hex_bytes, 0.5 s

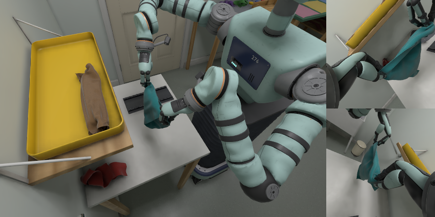R -48 442 447, 0 100 -9, -11 -9 -99, 0, tips 11 31 106, 18 42 106, 3 44 106. L 26 442 281, -11 99 6, 97 9 24, 0, tips 11 -34 104, 19 -39 105, 4 -42 107. Base. Camera 709, 2 80 59, 100 -3 0

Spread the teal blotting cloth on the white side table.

800800800800800800FFF800800800800800800800800800800800800800800800FFF800800800800800800800800800800800800
